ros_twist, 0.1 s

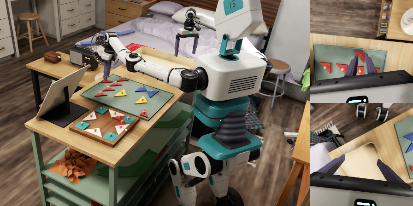R 544 -70 962, 0 0 -100, 0 100 0, 128. L 633 445 833, 8 9 -99, 76 -65 0, 27. Base. Camera -965 1003 1687, 74 -43 -52, -46 -89 8

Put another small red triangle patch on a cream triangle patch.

right_twist: {linear: {x: 0.000, y: 0.000, z: 0.000}, angular: {x: 0.00, y: 0.00, z: 0.00}}
right_gripper: {position: 0.128}
left_twist: {linear: {x: -0.002, y: 0.003, z: -0.002}, angular: {x: 0.00, y: 0.01, z: 0.04}}
left_gripper: {position: 0.027}
cmd_vel: {linear: {x: 0.000, y: 0.000}, angular: {z: 0.00}}
